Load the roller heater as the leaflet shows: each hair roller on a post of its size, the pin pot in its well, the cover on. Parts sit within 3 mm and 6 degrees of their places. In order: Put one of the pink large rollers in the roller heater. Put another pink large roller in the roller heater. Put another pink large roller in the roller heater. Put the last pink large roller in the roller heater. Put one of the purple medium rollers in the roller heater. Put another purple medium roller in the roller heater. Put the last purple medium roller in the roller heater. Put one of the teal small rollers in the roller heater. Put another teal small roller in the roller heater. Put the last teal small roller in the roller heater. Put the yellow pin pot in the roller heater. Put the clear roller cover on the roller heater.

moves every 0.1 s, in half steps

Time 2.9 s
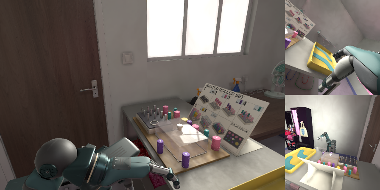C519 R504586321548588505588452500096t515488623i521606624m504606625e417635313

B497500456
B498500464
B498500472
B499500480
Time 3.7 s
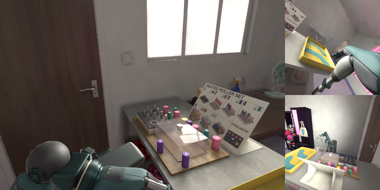C519 R502586313548588499587452488096t515488623i521606624m504606625e415635317

R500498502500500500500 B471500500
B460500499
B452500498
B444500499
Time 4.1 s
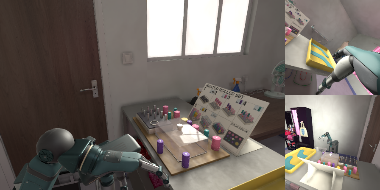C519 R499586325548588499587452488096t515488623i521606624m504606625e411635331

B437500499
B432500499
B429500499
B429500499
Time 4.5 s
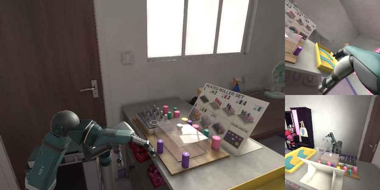C519 R492586354548588499587452488096t515488623i521606624m504606625e405635357

B430500500
B433500500
B438500500
B444500500
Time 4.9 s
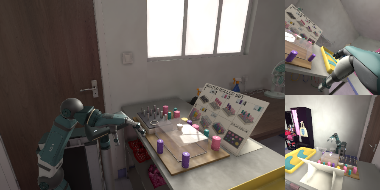C519 R485586381548588499587452488096t515488623i521606624m504606625e398635384

B452500500
B462500500
B473500500
B484500500
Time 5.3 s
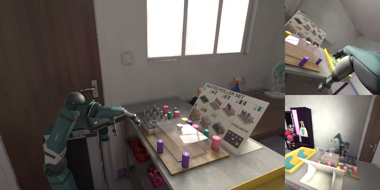C519 R481586397548588499587452488096t515488623i521606624m504606625e394635400

B494500501
B498500507
B498500515
B497500525
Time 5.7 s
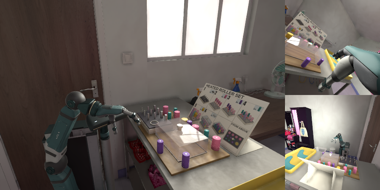C519 R481586400548588500587452490096t515488623i521606624m504606625e393635402

B495500533
B494500540
R500500502 B492500547
B492500554
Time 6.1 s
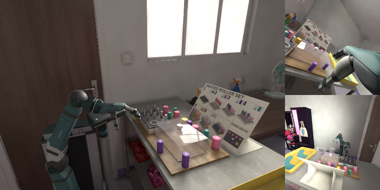C519 R481586410548588505588452499096t515488623i521606624m504606625e394635403

B490500562
B489499568
R498500502 B488499573
B488499577
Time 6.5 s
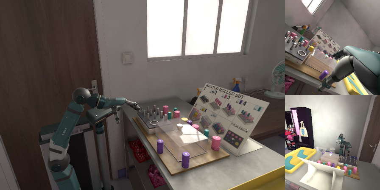C519 R480586426546588512587452513096t515488623i521606624m504606625e395635405

B487499580
R500500500500500500500 B486499584
B486499586
B486499588
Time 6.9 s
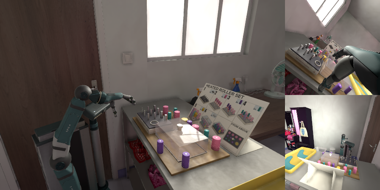C519 R472586451541588524580452536096t515488623i521606624m504606625e396635408

B486499588
B486499588
B486499586
B486499585
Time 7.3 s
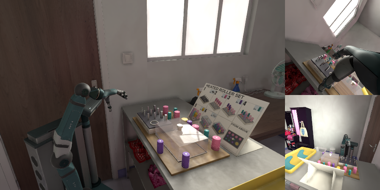C519 R459586471534588534569452554096t515488623i521606624m504606625e396635411

B486499582
B487499578
B488499573
B489499568
